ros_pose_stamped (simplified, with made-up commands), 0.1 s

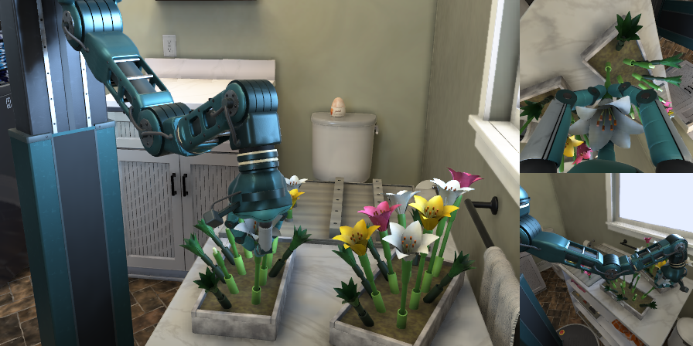R 613 -37 182, -28 24 -93, -80 48 36, 6, tips 0 -9 151, 10 6 151, -12 7 152. Base. Camera 1206 -621 585, -67 67 -32, 71 71 0
pose: {position: {x: 0.6131, y: -0.0366, z: 0.1820}, orientation: {x: 0.478, y: -0.858, z: -0.176, w: 0.063}}
gripper: {position: 0.0064}
thumb: {thumb_x: 0.0000, thumb_y: -0.0090, thumb_z: 0.1512}
index: {index_x: 0.0099, index_y: 0.0057, index_z: 0.1510}
middle: {middle_x: -0.0123, middle_y: 0.0071, middle_z: 0.1516}
base: {forward: 0.0000, left: 0.0000, turn_left: 0.000}

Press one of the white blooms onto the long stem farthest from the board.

pose: {position: {x: 0.6131, y: -0.0352, z: 0.1809}, orientation: {x: 0.478, y: -0.857, z: -0.180, w: 0.066}}
gripper: {position: 0.0043}
thumb: {thumb_x: 0.0000, thumb_y: -0.0100, thumb_z: 0.1512}
index: {index_x: 0.0100, index_y: 0.0058, index_z: 0.1511}
